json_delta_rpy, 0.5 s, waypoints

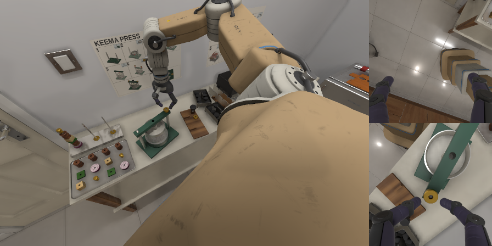R 392 -398 206, 0 0 -100, 96 28 0, 32, tips 0 -24 145, 0 24 146. L 346 418 345, 0 0 -100, 0 -100 0, 126, tips 0 75 146, 0 -74 147. Base. Head -56 52. Camera 58 -63 660, 34 -51 -79, -83 -56 0

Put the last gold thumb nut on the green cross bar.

{"right": {"position": {"x": -20.5, "y": -39.2, "z": 6.7}, "rotation": {"roll": 0.0, "pitch": -0.2, "yaw": 52.0}, "grip": 0.29, "thumb": {"thumb_x": 0.0, "thumb_y": -2.3, "thumb_z": 0.7}, "index": {"index_x": 0.0, "index_y": 1.7, "index_z": 0.8}}, "left": {"position": {"x": -0.4, "y": 0.0, "z": 0.0}}}
